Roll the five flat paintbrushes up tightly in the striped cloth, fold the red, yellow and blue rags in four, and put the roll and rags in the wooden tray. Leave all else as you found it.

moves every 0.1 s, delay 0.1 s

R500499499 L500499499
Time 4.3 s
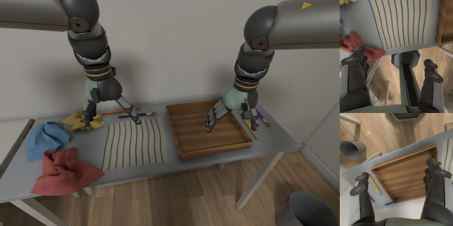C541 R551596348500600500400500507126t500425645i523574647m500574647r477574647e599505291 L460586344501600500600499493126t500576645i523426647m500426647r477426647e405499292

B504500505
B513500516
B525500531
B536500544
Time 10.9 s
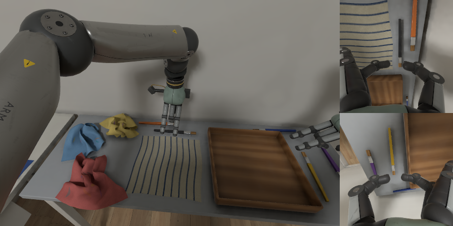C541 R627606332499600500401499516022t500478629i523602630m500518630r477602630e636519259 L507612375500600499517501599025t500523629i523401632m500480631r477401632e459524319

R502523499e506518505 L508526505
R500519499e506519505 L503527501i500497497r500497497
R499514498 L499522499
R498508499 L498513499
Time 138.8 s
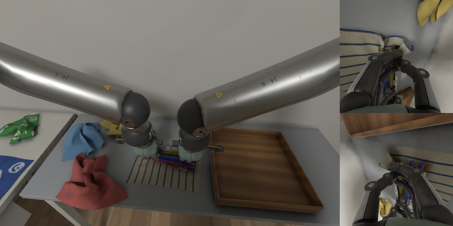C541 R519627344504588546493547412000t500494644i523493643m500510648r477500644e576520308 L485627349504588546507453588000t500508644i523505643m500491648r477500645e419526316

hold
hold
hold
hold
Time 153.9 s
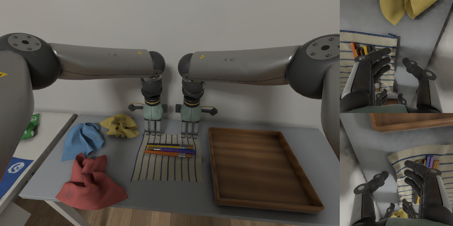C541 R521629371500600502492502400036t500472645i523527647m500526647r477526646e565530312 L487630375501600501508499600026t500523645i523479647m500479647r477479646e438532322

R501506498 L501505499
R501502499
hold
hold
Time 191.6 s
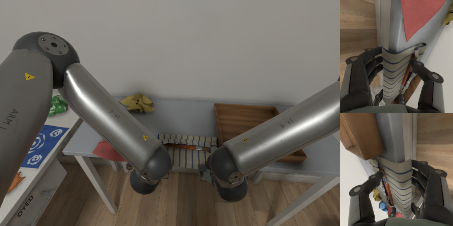C541 R539639341500569572488572431060t500461645i523538647m500538647r477538647e589536311 L496638345513569571500428570059t500539645i523462647m500462647r477462647e447532323

R500492498e502496498 L499492498
R499492498 L499492497
R499492497 L500493497
R499491497 L500493497
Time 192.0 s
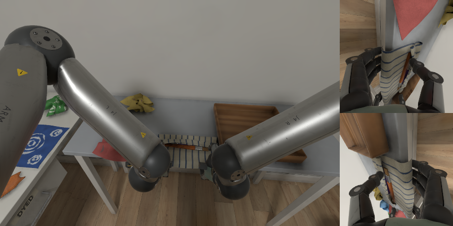C541 R539636341500569572488572431060t500461645i523538647m500538647r477538647e590534310 L495635345513569571500428570059t500539645i523462647m500462647r477462647e446529322

R499492496 L500493497
R499493496 L500493496e502493498
R499492497 L499493496
R500492497 L499493496
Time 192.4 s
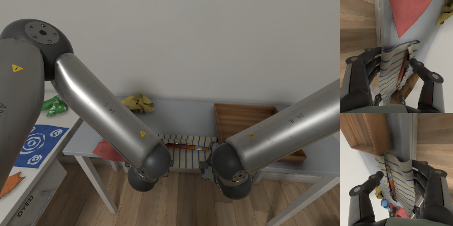C541 R539633340500569572488571431060t500461645i523538647m500538647r477538647e590532309 L495633344513569571500428570059t500539645i523462647m500462647r477462647e447527321

R500494497 L500494497
R499497497 L500496498
R499498498
hold
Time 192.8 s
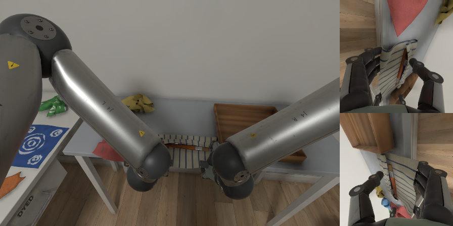C541 R539631339500569572488571431060t500461645i523538647m500538647r477538647e589530309 L495631343513569571500428570059t500539645i523462647m500462647r477462647e447525320

hold
hold
R500501498t500504500i500496500m500496500r500497500 L500500497500499500500t500496500i500504500m500504500r500504500
R499502497t500505500i500495500m500495500r500495500 L500501496t500495500i500505500m500505500r500505500
R499502497t500505500i500495500m500495500r500495500 L500501496500499500500t500495500i500505500m500505500r500505500
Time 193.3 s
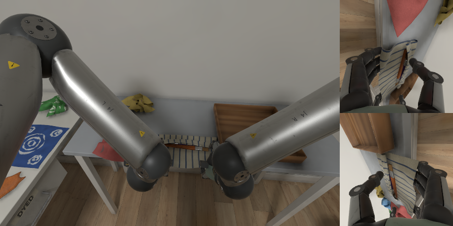C541 R539631339500569572488571431059t500461645i523537647m500538647r477537647e589530309 L495631343512569571499428570058t500539645i523463647m500463647r477462647e448525320

R499501497501500499500t500505500i500495500m500495500r500495500 L499501496t500495500i500505500m500505500r500505500
R499501496t500505500i500495500m500495500r500495500 L499501496t500495500i500505500m500505500r500505500
R499501496500500500500t500505500i500494500m500495500r500495500 L500501496t500495500i500506500m500505500r500505500
R499501497t500505500i500494500m500495500r500495500 L500501496t500495500i500506500m500506500r500505500
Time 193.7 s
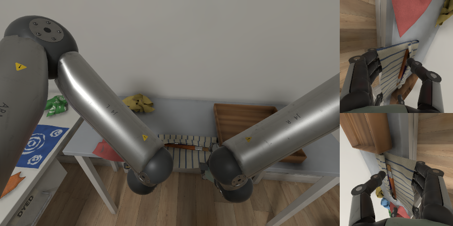C541 R538632338500569573488572432047t500467645i523531647m500531647r477531647e586531310 L495632342512569571499428570047t500533645i523469647m500469647r477469647e450525321

R500501497t500505500i500494500m500495500r500495500 L500501496t500494500i500506500m500506500r500505500
R499501497t500505500i500494500m500495500r500495500 L500501496t500494500i500506500m500506500r500505500
R499501497t500505500i500494500m500495500r500495500 L499501496t500494500i500506500m500506500r500505500
R499501497t500505500i500494500m500495500r500495500 L499501496t500494500i500506500m500506500r500505500
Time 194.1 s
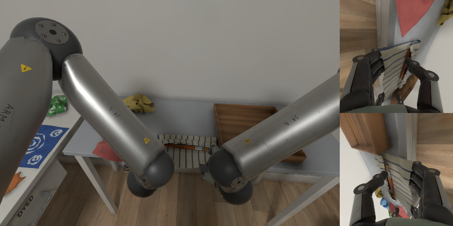C541 R538633337500569572488572432036t500472645i523524647m500526647r477526647e585531310 L495633340512569571499428570034t500527645i523476647m500476647r477474647e452526321

R499501496t500505500i500494500m500495500r500495500 L500502496t500494500i500506500m500506500r500505500
R499501496t500505500i500494500m500495500r500495500e495498501 L500502496t500494500i500506500m500506500r500505500
R499501496t500505500i500494500m500495500r500495500e492496501 L500501496t500494500i500506500m500506500r500505500
R499501497t500505500i500494500m500495500r500495500e491494500 L500501496t500494500i500506500m500506500r500506500
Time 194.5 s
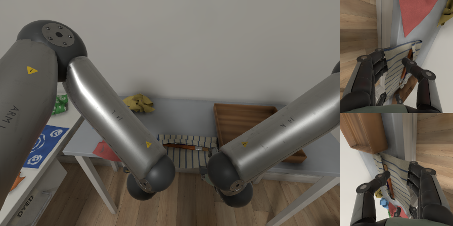C541 R538634336500569572488572432025t500478645i523517647m500520647r477520647e583531311 L495634339512569571499428570020t500521645i523483647m500483647r477480647e453527321

R499502497t500505500i500494500m500495500r500495500e491494500 L500501496t500494500i500506500m500506500r500506500
R499501496t500505500i500494500m500495500r500495500 L499501496t500494500i500506500m500506500r500506500
R499501496t500505500i500494500m500495500r500495500 L500501496t500494500i500506500m500506500r500506500
R499501496t500505500i500494500m500494500r500495500 L500501496t500494500i500506500m500506500r500506500
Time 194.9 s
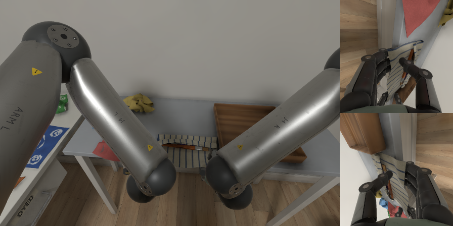C541 R538634336500569572488572432013t500483645i523510647m500514647r477514647e579529311 L495634338512569571499428570007t500514645i523490647m500489647r477487647e455528321

R499501497t500505500i500494500m500494500r500495500 L500501497t500494500i500506500m500506500r500506500
R499501497t500505500i500494500m500494500r500495500 L500501497t500494500i500506500m500506500r500506500e506498498
R499501497t500505500i500495499m500494500r500495500 L500501497t500493499i500505499m500507499r500506499e509495497
Rt500505500m500494500r500494500 L500500497t500497498m500504498r500506499
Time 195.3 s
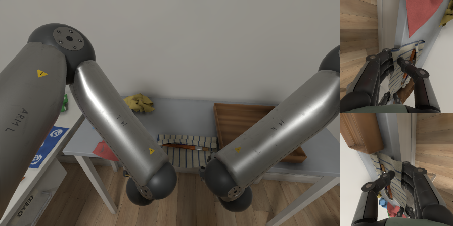C541 R538635335500569572488572432001t500489645i523503647m500508647r477508647e578530312 L495635337512569571499428570000t500510646i523497647m500493648r477494647e457528320

R500500498t500506499m500493499r500494499 Lt500493497i500503499m500507497r500503499
Rt500507499r500495500 Lt500488495i500505498m500510496r500503499
Rt500505497i500498499m500494497r500499499 Lt500485493i500506497m500512495r500504498
Rt500510495i500496498m500492496r500497498
